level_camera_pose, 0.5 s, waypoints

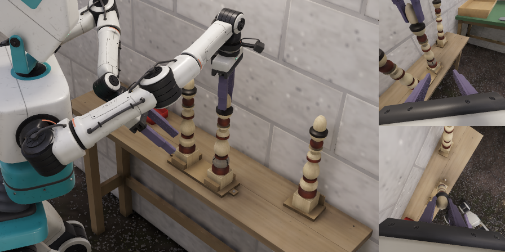R 124 931 1402, 0 100 0, -40 0 -92, 35. L -31 1045 1357, 71 70 -6, -8 0 -100, 72. Base. Camera 1256, 1 59 81, 100 -2 0
R531733600500600500460500408035 L492761589571570494492500400072 B500500500

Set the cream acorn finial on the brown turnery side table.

R531733601500600500499500400024 L492761589571570493491500400072
